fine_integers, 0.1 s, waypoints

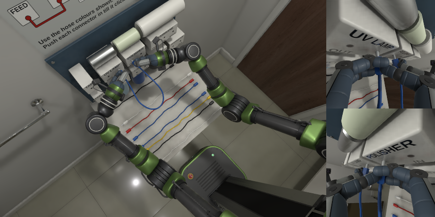R 791 77 323, 63 68 -38, 25 -64 -72, 0, tips 0 -9 128, 12 -3 126, -12 14 131. L 790 144 323, 62 -68 -39, -24 -64 73, 0, tips 0 8 126, 12 5 127, -12 -15 132. Base. Camera 417 254 991, 20 -20 -96, -65 -76 2
79077,7654,32313,-20816,760,-9063,0,0,-884,12816,1152,-272,12619,-1151,1408,13077,78969,14423,32278,20877,854,8853,0,0,769,12590,1152,451,12682,-1151,-1455,13184,0,0,0

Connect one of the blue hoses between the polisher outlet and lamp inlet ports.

79937,7627,32344,-20725,1248,-9854,0,0,442,12009,1152,-843,12177,-1151,-702,11479,79863,14289,32214,20812,933,9108,0,0,-600,11616,1151,1167,12133,-1152,460,12080,-23,12,-1
